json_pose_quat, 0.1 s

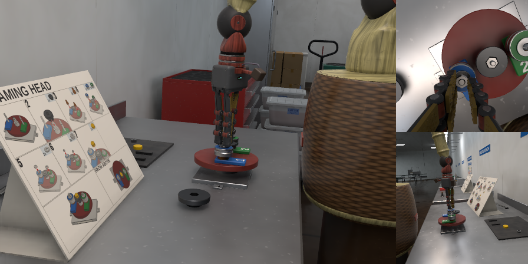R 393 118 118, 0 -1 -100, -45 -89 0, 15. Camera 264 1150 373, 19 -95 -23, -98 -20 5
{"arm": {"position": [0.393, 0.118, 0.118], "rotation": [0.002, 0.973, -0.229, 0.002], "gripper": 0.015}}

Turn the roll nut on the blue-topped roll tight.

{"arm": {"position": [0.394, 0.120, 0.118], "rotation": [-0.001, 0.880, -0.475, 0.001], "gripper": 0.007}}
